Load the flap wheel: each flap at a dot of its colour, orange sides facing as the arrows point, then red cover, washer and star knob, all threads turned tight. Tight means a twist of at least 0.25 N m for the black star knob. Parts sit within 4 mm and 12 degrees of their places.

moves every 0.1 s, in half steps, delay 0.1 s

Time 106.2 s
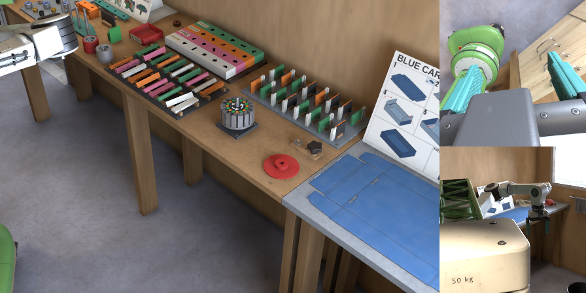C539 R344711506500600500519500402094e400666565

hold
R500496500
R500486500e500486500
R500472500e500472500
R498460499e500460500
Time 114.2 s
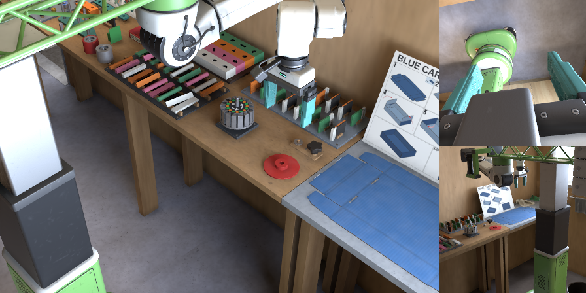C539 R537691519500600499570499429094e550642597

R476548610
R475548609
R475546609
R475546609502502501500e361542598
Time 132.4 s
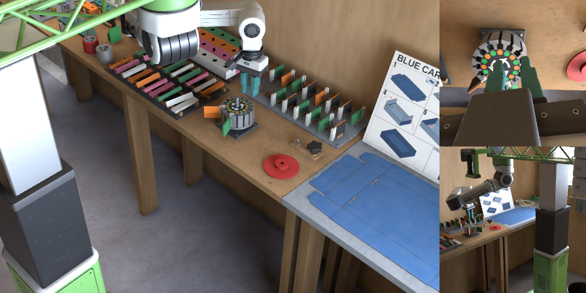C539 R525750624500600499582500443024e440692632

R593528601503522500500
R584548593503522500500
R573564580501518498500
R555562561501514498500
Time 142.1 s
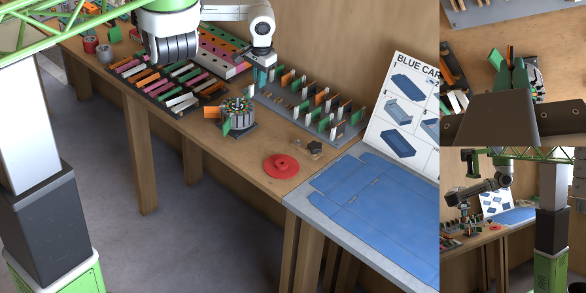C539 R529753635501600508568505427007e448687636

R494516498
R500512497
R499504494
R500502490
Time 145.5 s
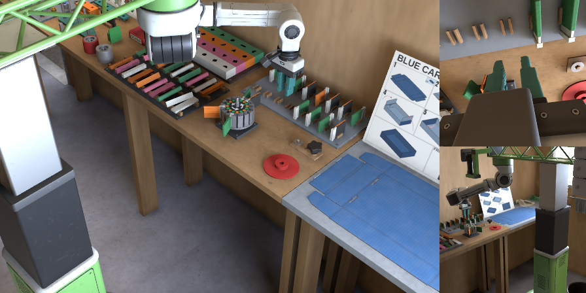C539 R554759634499600500568500427024e469692638

R567534498
R542528500
R519514501
hold
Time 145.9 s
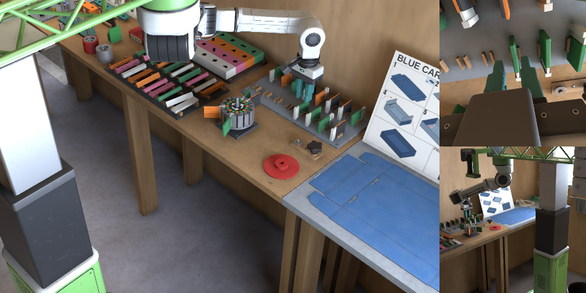C539 R567765633499600500568500427024e485694636

R500500500
hold
hold
R500520500
R500540500
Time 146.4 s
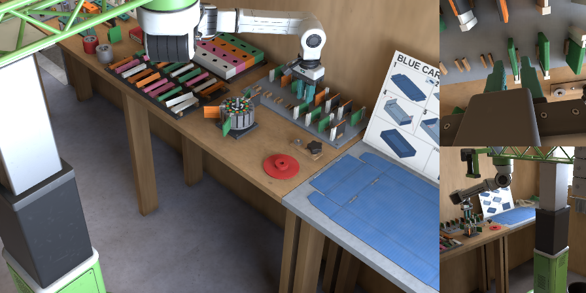C539 R567766633500600500568500427024e485695635

R500542500
R500528500501500498476
hold
R498504499500500500500
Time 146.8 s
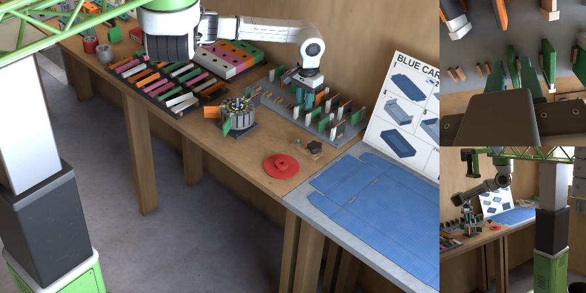C539 R567774633500600500568500427024e486699633

hold
hold
R500498500
R500496500
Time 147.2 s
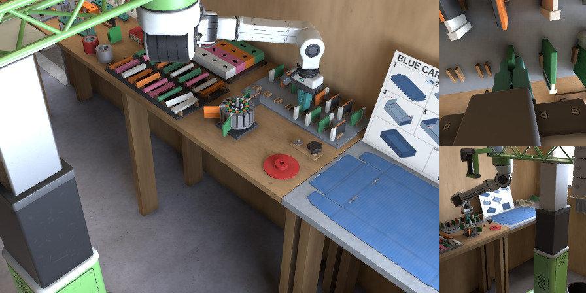C539 R567774633500600500568500427007e486699633

R500484500
R497466500e495478511
R485436497500504500500e482464519
R470414494502510501500e464456524
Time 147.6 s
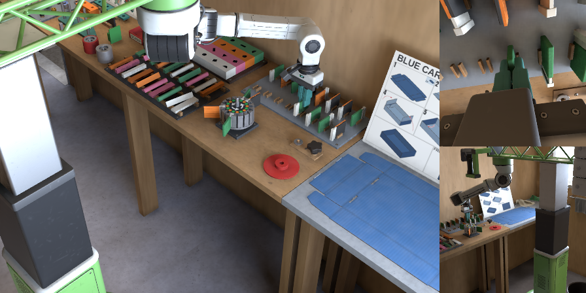C539 R567769633500600500568500427007e485697634

R446416489503518500500e445458523
R425434489506524499500
R404462484506530499500
R393486481507534500500
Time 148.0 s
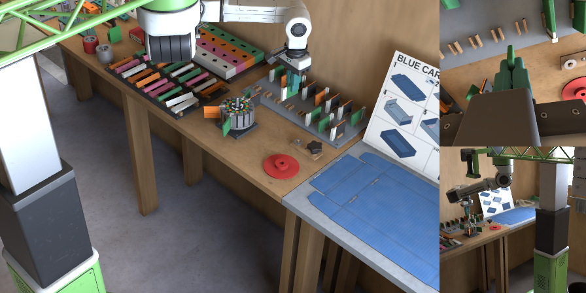C539 R554753631501600504557502418007e474689639

R401498482506532499500e404488494
R417500486504526501500e420484493
R444504490503518500500e444488493
R467506494503512500500e465494495
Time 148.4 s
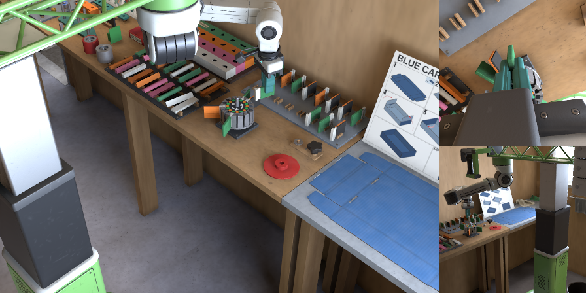C539 R535752628503600508539506408007e454686638

R485510497e486504495
R496514499
R498512496
R496506495
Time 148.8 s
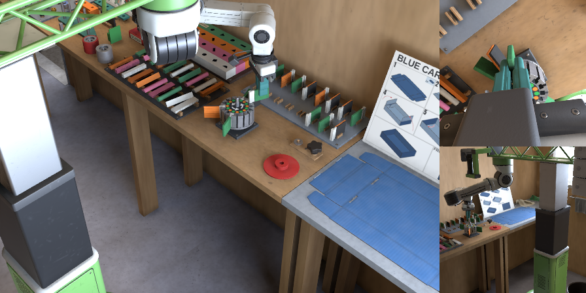C539 R532755627504600508535506407007e449686637

R496502492
R497502493
R500506497496500502500
R500512503493500503500
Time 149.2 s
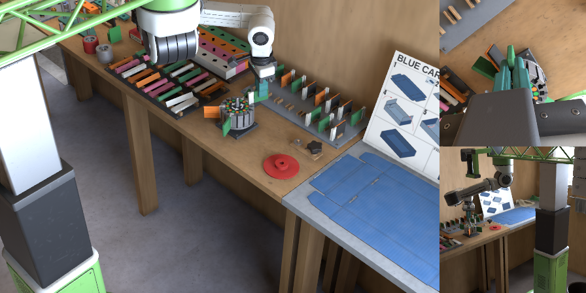C539 R531755626504600509535507407007e448686637

hold
R500506503497500500500
hold
hold
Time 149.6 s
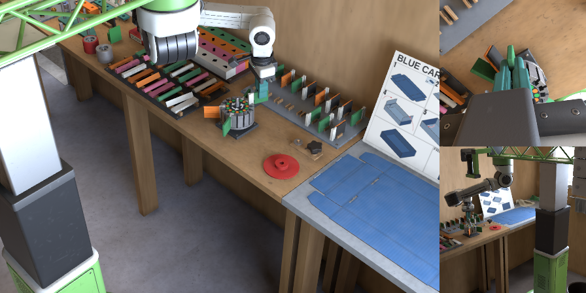C539 R532757627503600505535504406007e449687636

hold
hold
hold
R501498498
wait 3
R502512501496500502500
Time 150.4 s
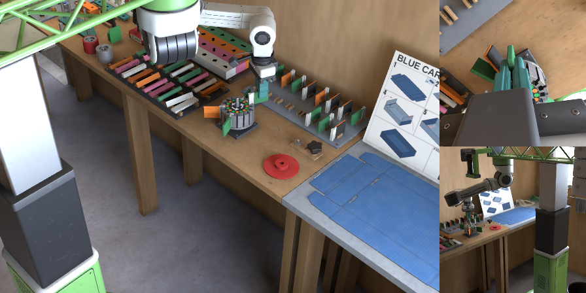C539 R532757627502600505535504406007e449687636

R502526501492500504500
R502538501493500503500
R502538501494500501500
R502532501
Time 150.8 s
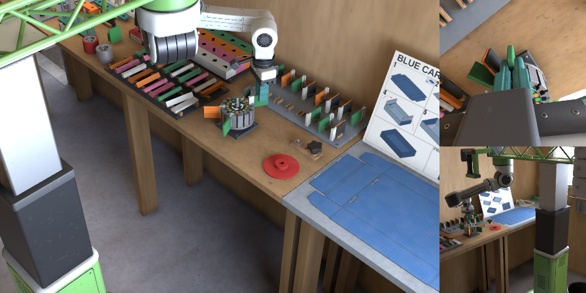C539 R532761627500600501535501406007e451690636

R502524501500498500511
R502516501
hold
hold
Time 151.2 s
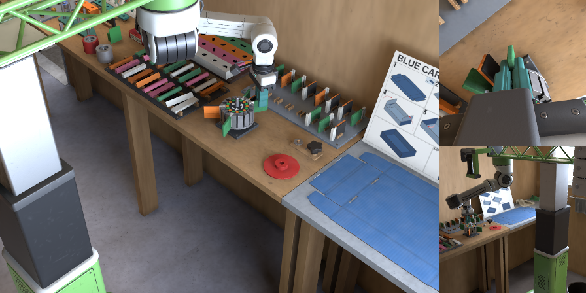C539 R532766627500600500535500406010e451693635

R498496499
R498480499
R502462501500500500506e500474510
R516458499500496500500
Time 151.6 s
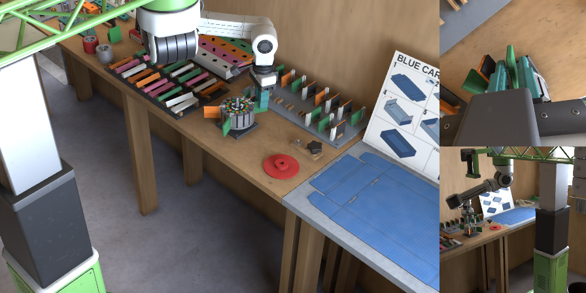C539 R532765627500600500535500406018e451693635

R534466497500492500500
R562480495500484500500
R591492493500478500500
R617500489500470500500
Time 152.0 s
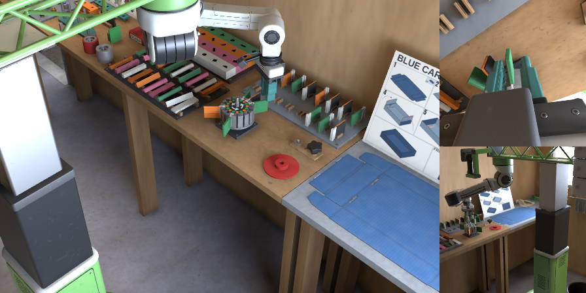C539 R539758627500600500541500409024e458689637

R630504489500466500500e630510496
R623516488501468498500e621510487
R605528490501474498500e603516479
R574534496501482498500e571518479
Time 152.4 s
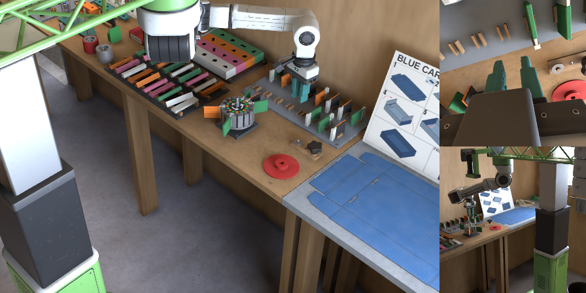C539 R564760625499600500560500420024e483692637

R546528498501488498500e543514484
R520518499e519508491
hold
hold
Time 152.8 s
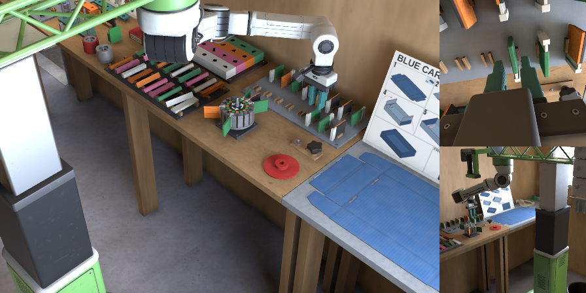C539 R575765624500600500568500427024e494695633

hold
hold
R499520502500498500500
R500540503
R500542500
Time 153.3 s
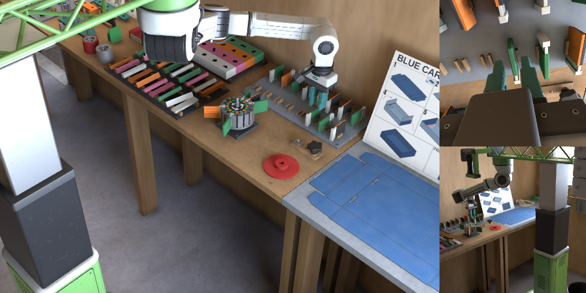C539 R576767624500600501568500427024e494696633

R501528498500500500476
R500512500
hold
hold
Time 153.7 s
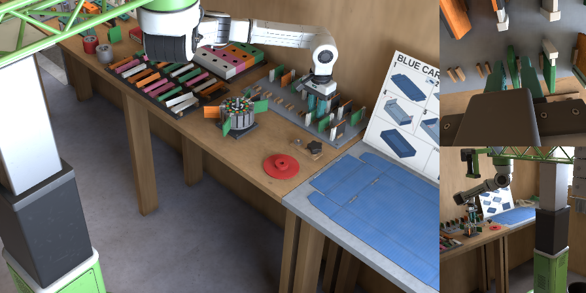C539 R576774624500600500569500427021e495699631

hold
hold
R500496500
R500484500
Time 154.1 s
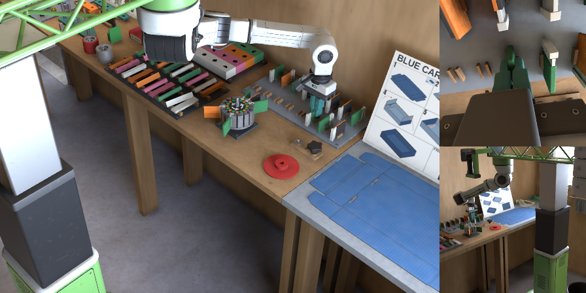C539 R576773624500600500569500427007e495699631

R497464498500502500500
R486434495500510500500e483464520
R471412492501522498500e471452528
R449416486503540500500e452452530
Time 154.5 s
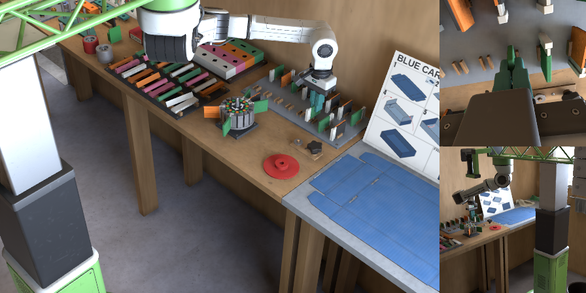C539 R575766624500600501566500425007e493696633

R429434480504554501500
R408462475504568501500
R396484471503578500500
R391498470504582498500e395478510
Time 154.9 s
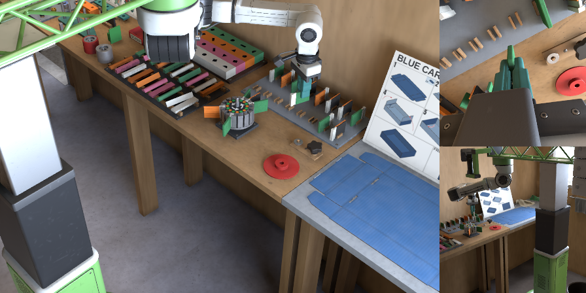C539 R561752620502600503535503406007e480687639

R394502470504582498500e399472505
R407502472502572497500e408474499
R426502477501558498500
R450504484501540498500
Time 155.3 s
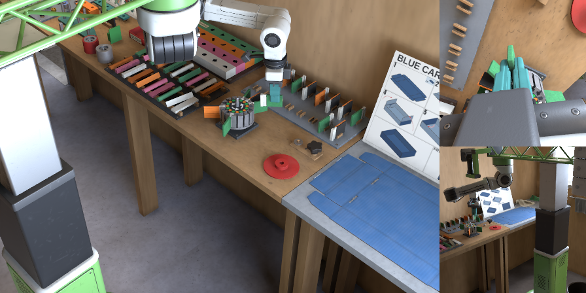C539 R539752614506600504479505402007e459682640

R469508488500524500500
R485514494500512500500
R496516499
R497510500
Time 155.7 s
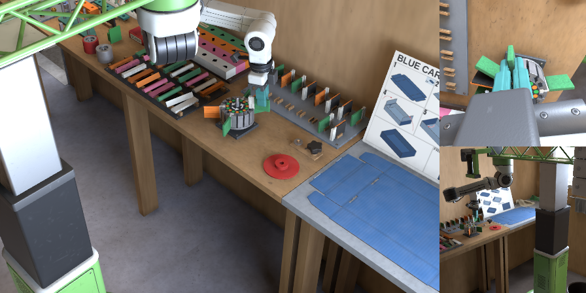C539 R531753611508600503459506409007e451681639

R494504498
R492504497
R492504497
R498506499498500503500
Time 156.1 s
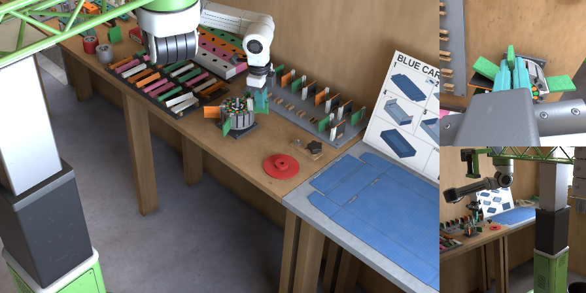C539 R531755611508600503459507409007e450682638

R502512501497498505500
R503512502497498505500
hold
hold
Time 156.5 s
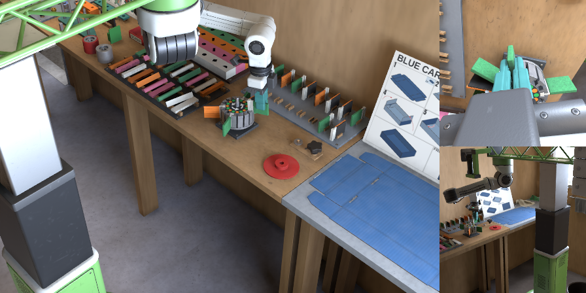C539 R531757611506600502459504409007e451683638

R502514501499500504500
R502528501499500509500
R502538501499500509500
R502536501498500506500
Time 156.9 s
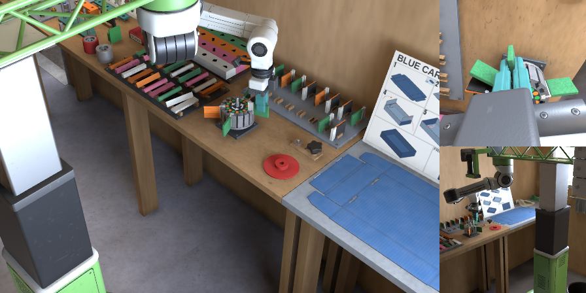C539 R531760611503600501459502409007e454684638

R501530498
R501522498500500500511
R500512500
R500504500
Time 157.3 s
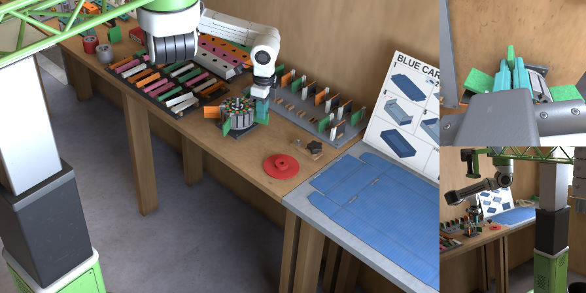C539 R531766611500600500459500409007e456688638

hold
hold
hold
R500496500
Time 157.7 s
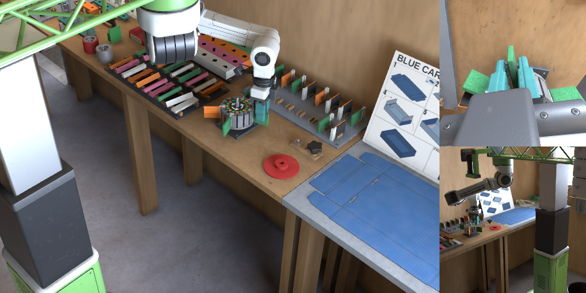C539 R531767611500600500459500409018e456688638

R500482500
R502466501500498500506
R510460500500492500500e509478509
R524464497500484500500
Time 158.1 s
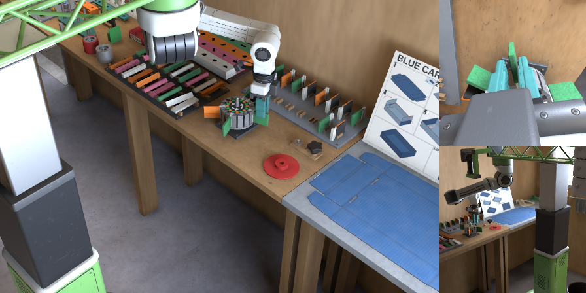C539 R532762611500600500460500408018e455686638

R547478499500468500500
R572492499500452500500
R597500497500434500500
R614500497500420500500e605530490
